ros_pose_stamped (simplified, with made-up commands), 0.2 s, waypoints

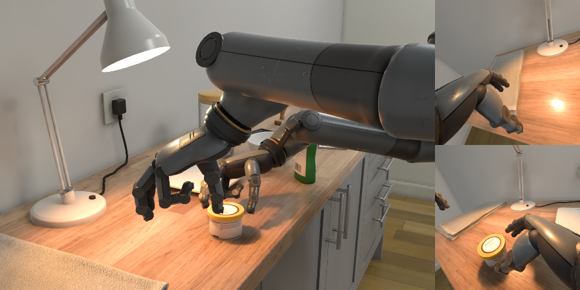R 393 -428 47, 47 61 -65, 82 -56 7, 75, tips 17 4 125, 28 96 126, 6 97 125, -13 41 66. L 542 -238 145, -4 -15 -99, -96 28 0, 84, tips 17 3 124, 28 -97 125, 6 -97 125, -13 -40 67. Camera 720 390 439, -33 -90 -30, -94 35 -1
right_pose: {position: {x: 0.3932, y: -0.4278, z: 0.0474}, orientation: {x: -0.795, y: -0.436, z: -0.386, w: 0.170}}
right_gripper: {position: 0.0754}
right_thumb: {thumb_x: 0.0170, thumb_y: 0.0043, thumb_z: 0.1249}
right_index: {index_x: 0.0280, index_y: 0.0957, index_z: 0.1257}
right_middle: {middle_x: 0.0056, middle_y: 0.0967, middle_z: 0.1251}
right_ring: {ring_x: -0.0132, ring_y: 0.0406, ring_z: 0.0657}
left_pose: {position: {x: 0.5423, y: -0.2380, z: 0.1452}, orientation: {x: 0.599, y: -0.797, z: 0.049, w: 0.061}}
left_gripper: {position: 0.0840}
left_thumb: {thumb_x: 0.0171, thumb_y: 0.0033, thumb_z: 0.1240}
left_index: {index_x: 0.0282, index_y: -0.0969, index_z: 0.1248}
left_middle: {middle_x: 0.0056, middle_y: -0.0974, middle_z: 0.1245}
left_ring: {ring_x: -0.0131, ring_y: -0.0403, ring_z: 0.0671}

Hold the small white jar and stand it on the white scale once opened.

right_pose: {position: {x: 0.4067, y: -0.4092, z: 0.0298}, orientation: {x: -0.797, y: -0.438, z: -0.381, w: 0.168}}
right_gripper: {position: 0.0708}
right_thumb: {thumb_x: 0.0168, thumb_y: 0.0026, thumb_z: 0.1236}
right_index: {index_x: 0.0275, index_y: 0.0905, index_z: 0.1247}
right_middle: {middle_x: 0.0056, middle_y: 0.0873, middle_z: 0.1246}
right_ring: {ring_x: -0.0132, ring_y: 0.0406, ring_z: 0.0670}
left_pose: {position: {x: 0.5431, y: -0.2376, z: 0.1451}, orientation: {x: 0.599, y: -0.797, z: 0.049, w: 0.061}}
left_gripper: {position: 0.0841}
left_thumb: {thumb_x: 0.0170, thumb_y: 0.0033, thumb_z: 0.1239}
left_index: {index_x: 0.0282, index_y: -0.0970, index_z: 0.1255}
left_middle: {middle_x: 0.0056, middle_y: -0.0983, middle_z: 0.1245}
left_ring: {ring_x: -0.0129, ring_y: -0.0403, ring_z: 0.0667}
